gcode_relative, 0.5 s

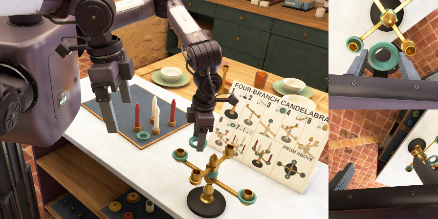R 298 -116 494, 20 0 -98, 0 100 0, 110. L 482 129 263, 0 1 -100, 20 -98 -1, 56. Base. Camera 446 -691 866, -8 85 -52, 99 13 6

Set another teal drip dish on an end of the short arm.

T1 G91 G1 X0.0 Y-1.3 Z-0.1
T2 G91 G1 X4.4 Y-63.9 Z-31.4 A-0.1 B-0.2 C-0.3 S46.3
